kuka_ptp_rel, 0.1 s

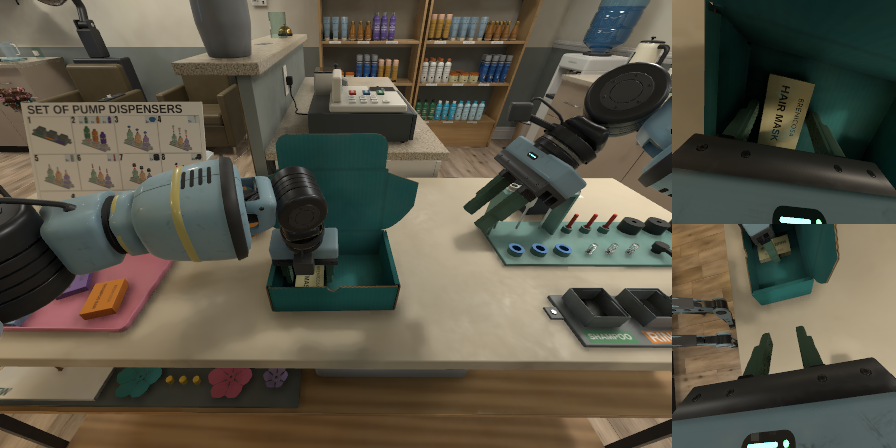R joints 126 50 -78 83 120 -85 -55, 577 -233 970, -1 58 -82, 100 2 0, 34. L joints 123 19 -93 89 80 -83 72, 575 54 819, 18 0 -98, 2 -100 1, 67. Torso joints 312. Base. Camera 229 0 1224, 78 0 -62, 0 -100 0

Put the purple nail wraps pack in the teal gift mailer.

R: PTP_REL {A1 0.01, A2 0.06, A3 0.01, A4 0.10, A5 0.01, A6 0.02, A7 0.04}
R: GRIP(33.7)
L: PTP_REL {A1 1.71, A2 0.11, A3 1.61, A4 0.12, A5 1.59, A6 -2.16, A7 -0.35}
